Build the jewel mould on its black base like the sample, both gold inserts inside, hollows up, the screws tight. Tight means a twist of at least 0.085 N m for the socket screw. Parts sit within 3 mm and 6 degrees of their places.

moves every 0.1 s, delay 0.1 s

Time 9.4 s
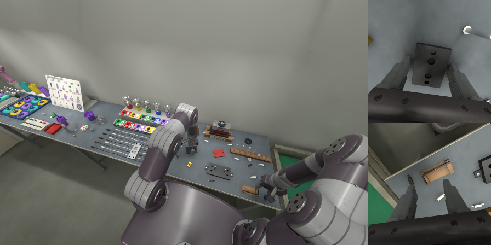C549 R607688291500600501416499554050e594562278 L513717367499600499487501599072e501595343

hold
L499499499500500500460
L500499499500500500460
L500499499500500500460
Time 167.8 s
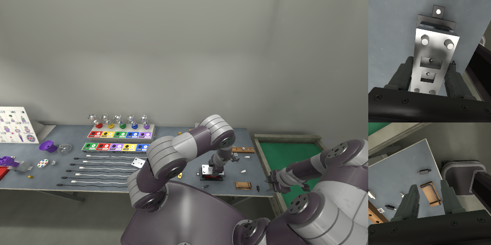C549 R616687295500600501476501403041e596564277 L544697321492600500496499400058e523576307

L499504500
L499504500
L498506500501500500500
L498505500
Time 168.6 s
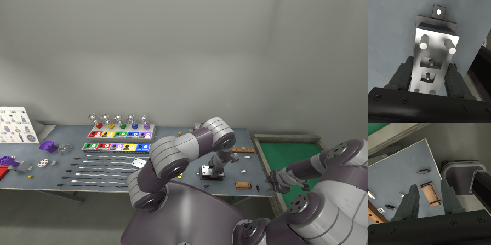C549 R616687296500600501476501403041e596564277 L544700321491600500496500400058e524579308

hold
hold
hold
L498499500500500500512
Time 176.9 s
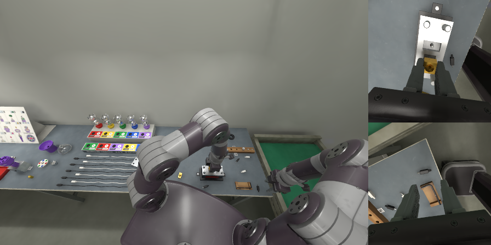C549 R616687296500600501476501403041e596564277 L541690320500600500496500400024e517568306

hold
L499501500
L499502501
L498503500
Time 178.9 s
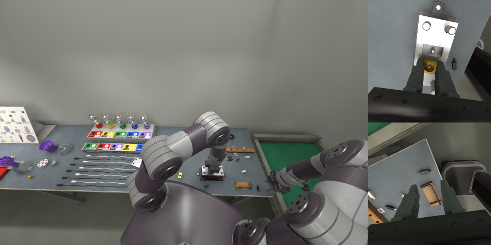C549 R616687296500600501476501403041e596564277 L540696321500600500496500400024e519573308

hold
hold
L499500500
hold
hold
L499500499500500500536
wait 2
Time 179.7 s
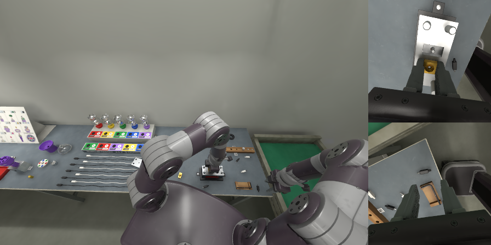C549 R616687296500600501476501403041e596564277 L541696321500600500496500400038e519574308

hold
L498494500
L498484500
L494474501500502500500
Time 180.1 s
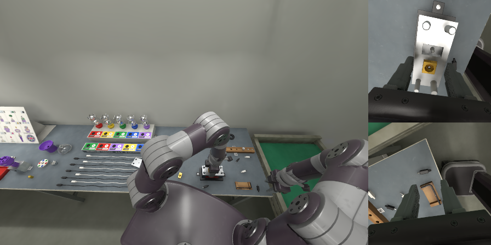C549 R616687296500600501476501403041e596564277 L540695321500600500496500400060e518571307

L486467503500506500500
L472467509500514500500
L456473515500523500500
L444483519500529501500
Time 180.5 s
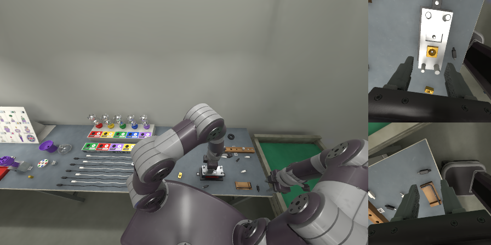C549 R616687296500600501476501403041e596564277 L533682324500600500482500402060e507560307

L438494521500531501500
L439503521500531501500
L442510519500530501500
L453514515501524501500
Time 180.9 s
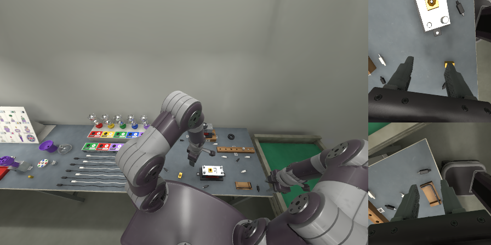C549 R616687296500600501476501403041e597564277 L509681332501600500442500418060e493558315

L469516509501515501500
L484512504501508501500
L493506501
hold
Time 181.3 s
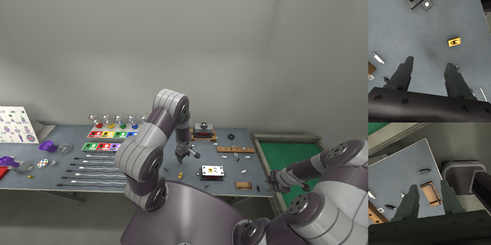C549 R616687295500600501476501403041e597564277 L498686335500600500427500431060e490561320

hold
hold
hold
hold
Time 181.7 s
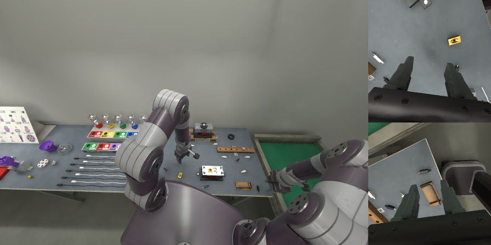C549 R616687296500600501476501403041e596564277 L498686336500600500427500431060e490561320

L499500500
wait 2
L499499500
hold
B500500501
B500496508
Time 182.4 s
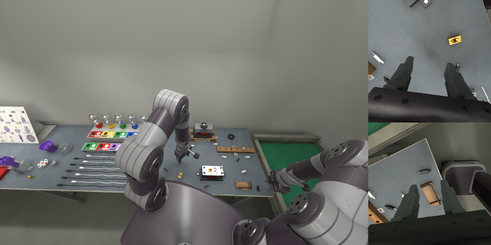C549 R616687296500600501476501403041e596564277 L498686336500600500427500431060e490561320

B501489521
B502481537
B503474550
B504468562
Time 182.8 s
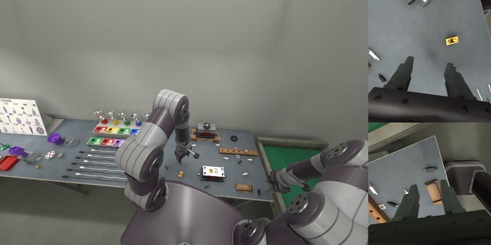C549 R617687295500600501476501403041e597564277 L498686336500600500427500431060e491561320

B505464569
B506462574
B506462575
B506464573
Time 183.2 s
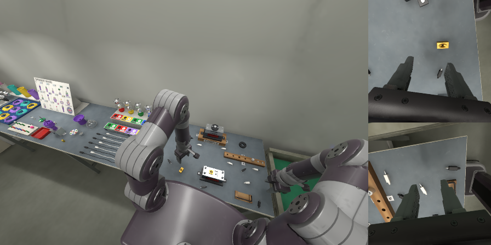C549 R616687296500600501476501403041e596564277 L498686336500600501427500431060e490561320

B505467567
B504472557
B503477544
B502484530
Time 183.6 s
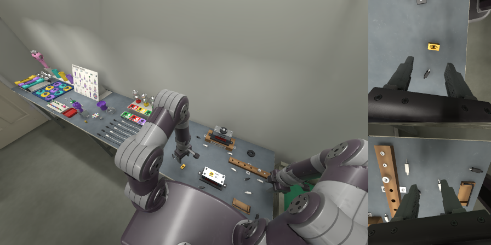C549 R616687296500600501476501403041e596564277 L498686336500600500427500431060e489561320

B500493515
hold
hold
hold
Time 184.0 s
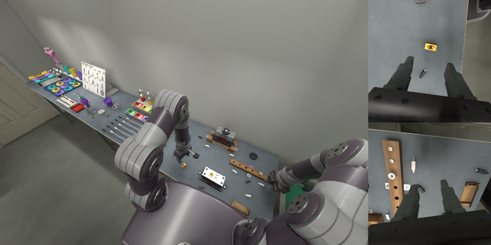C549 R616687296500600501476501403041e596564277 L498686336500600500427500431060e490561320

hold
hold
hold
hold
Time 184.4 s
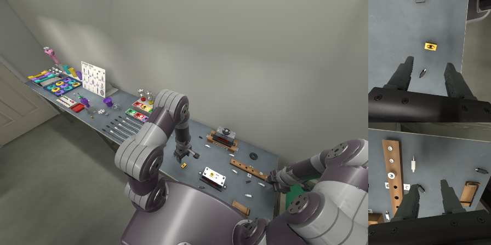C549 R616687296500600501476501403041e596564277 L498686336500600500427500431060e490561320

hold
L499509499
L499520498
L499533497
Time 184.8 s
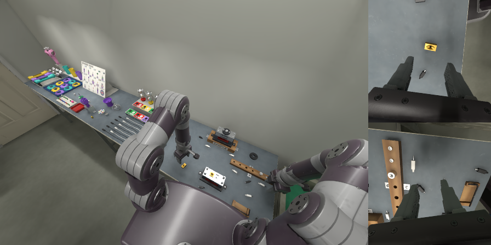C549 R616687296500600501476501403041e597564277 L498689336500600500427500431060e491562321

L498539497
L498534497
L498524497
L499512497
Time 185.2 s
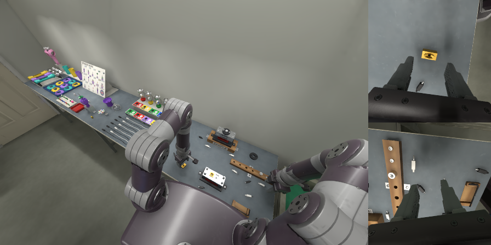C549 R616687295500600501476501403041e596564277 L498704334500600500427500431060e494577328

Le494506486
Le493502484
Le492502485
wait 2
L501503499500501500488
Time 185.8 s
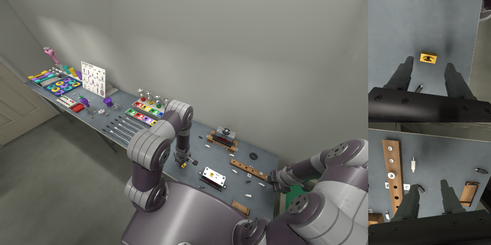C549 R616687295500600501476501403041e596564277 L498705334500600500427500431060e495578329

L502507499
L502513499
L501516500
L500514500
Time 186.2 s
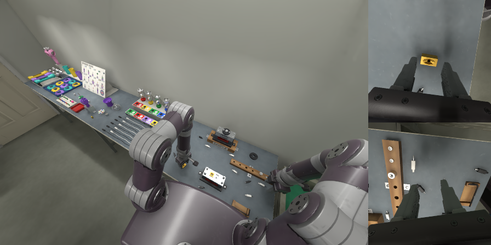C549 R616687296500600501476501403041e596564277 L498708334500600500427500432048e496581330

L499509499500501499500
L499504499
hold
hold
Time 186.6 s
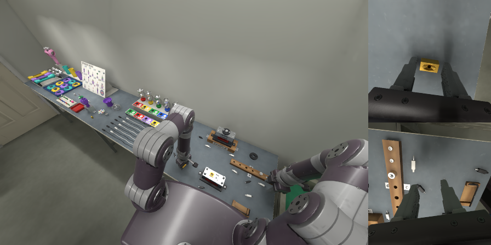C549 R616687295500600501476501403041e596564277 L499713334501600500426500433048e497586331

L500499500500500500460
L500500500500500500460
L499500499500500500460
L499500499
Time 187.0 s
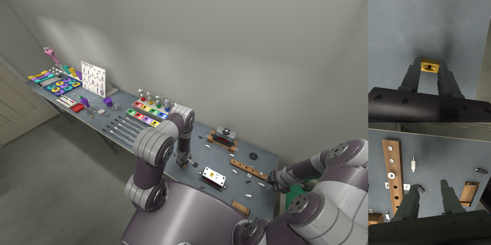C549 R616687295500600501476501403041e596564277 L499713334501600500426500433034e497586331

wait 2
L499492499
L501483498500499500500
L510474494500498500500
L520468489500496500500
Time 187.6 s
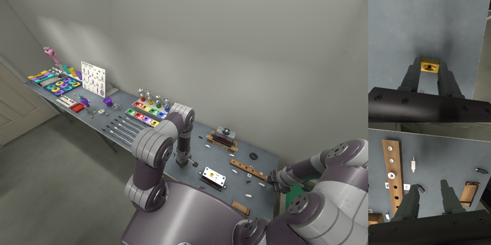C549 R616687295500600501476501403041e597564277 L499709334501600500427501432034e497580328

L531463483500495500500
L539461479500493500500
L544463476499492500500
L547465475499492500500
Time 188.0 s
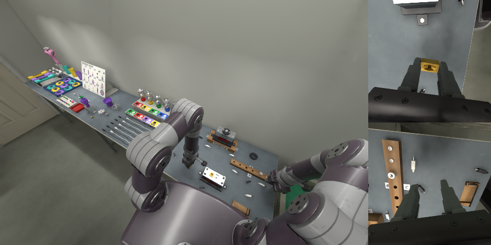C549 R616687296500600501476501403041e596564277 L513694327500600501433501426034e505566315

L550467474499492500500
L551472474499492499500
L550481475499491499500
L547492476499492499500
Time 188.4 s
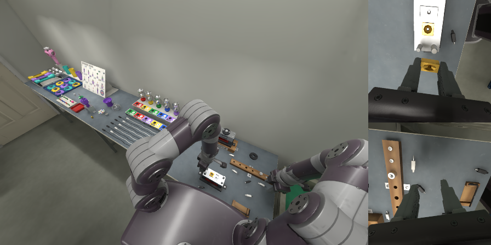C549 R616687296500600501476501403041e596564277 L533681317500600501442501419034e511559302

L537507481499494499500
L526520486500495499500
L514524492
L505520497
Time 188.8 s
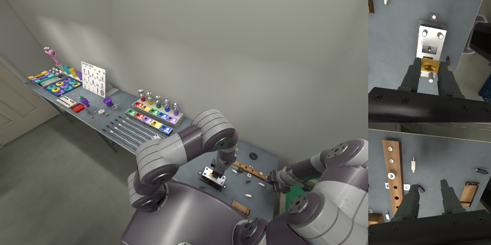C549 R616687296500600501476501403041e596564277 L546684311500600500449500414034e518564299

L501511499
hold
hold
hold
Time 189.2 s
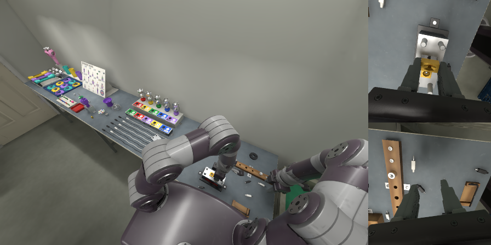C549 R616687296500600501476501403041e596564277 L548690310500600500449501414034e522568299

L499500500
L499502501500501500500
L499503501
L499504500
L499504500
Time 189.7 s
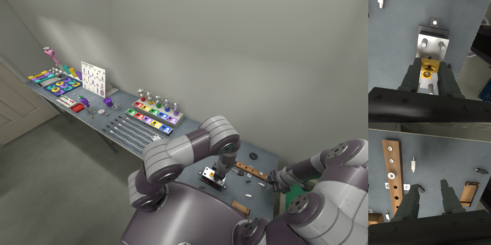C549 R616687296500600501476501403041e596564277 L548691310500600500448500414034e523570300

L499504499
L498504499
L498505499
L499505500
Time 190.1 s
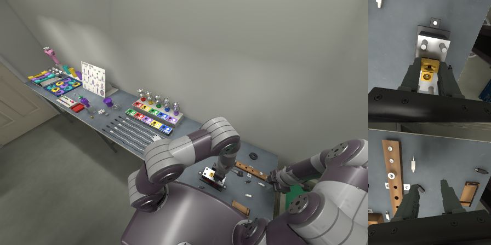C549 R616687296500600501476501403041e596564277 L548693310500600500448500414034e523571300

L499499500
hold
hold
hold
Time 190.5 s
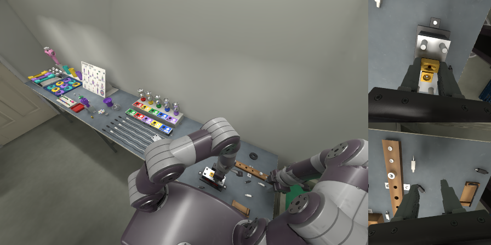C549 R616687296500600501476501403041e596564277 L548694310500600500448500414034e524571300

hold
hold
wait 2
L499500500
hold
